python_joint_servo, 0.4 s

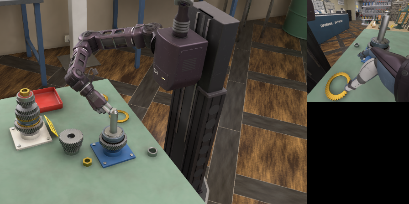R joints 69 44 -86 104 125 -68 -28, 326 -44 88, -65 3 -76, 3 100 2, 81, tips 13 -11 103, 20 89 104, 5 89 105, -8 34 55, -18 33 50. Torso joints 590. Base. Camera 846 1045 992, -46 -68 -58, -86 50 10
arm.servo_j([1.201, 0.770, -1.505, 1.818, 2.190, -1.191, -0.494])
arm.gripper.move(0.081)
arm.move_thumb(0.013, -0.011, 0.103)
arm.move_index(0.020, 0.089, 0.104)
arm.move_middle(0.005, 0.089, 0.105)
arm.move_ring(-0.008, 0.034, 0.055)
arm.move_little(-0.018, 0.033, 0.050)
torso.move(0.590)
base.move(0.000, 0.000, 0.000)

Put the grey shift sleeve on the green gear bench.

arm.servo_j([1.376, 0.679, -1.512, 1.817, 2.066, -0.998, -0.178])
arm.move_thumb(0.013, -0.012, 0.103)
arm.move_index(0.020, 0.090, 0.104)
arm.move_middle(0.005, 0.090, 0.105)
arm.move_little(-0.017, 0.033, 0.050)
torso.move(0.589)
